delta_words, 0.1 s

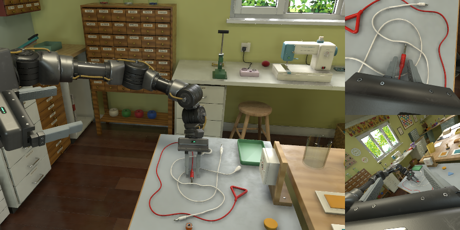R -223 237 515, 73 8 68, 62 34 -71, 110. L 75 630 823, -4 81 -59, -100 0 7, 27. Camera 1468, 0 44 90, 100 0 0

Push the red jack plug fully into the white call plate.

R right 0 L down 1 near 1 tipaway 0
